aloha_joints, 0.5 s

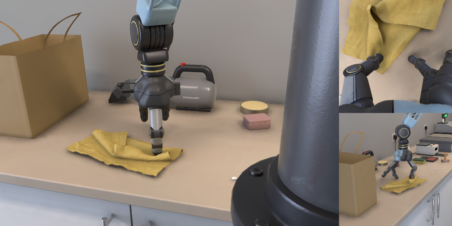R joints -57 59 -3 86 5 36 20, 488 613 24, -1 -1 -100, 85 52 -1, 67, tips 0 -45 176, 30 125 157, 0 45 178, -30 125 157. Torso joints 690. Camera -197 211 424, 82 43 -38, 46 -89 -3
[-0.996, 1.026, -0.054, 1.499, 0.087, 0.632, 0.347, 0.44, 0.000, -0.045, 0.176, 0.030, 0.125, 0.157, 0.000, 0.045, 0.178, -0.030, 0.125, 0.157, 0.690]

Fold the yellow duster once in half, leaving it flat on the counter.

[-0.999, 1.018, -0.052, 1.520, 0.088, 0.623, 0.349, 0.41, 0.000, -0.045, 0.176, 0.030, 0.124, 0.157, 0.000, 0.041, 0.178, -0.030, 0.125, 0.157, 0.690]
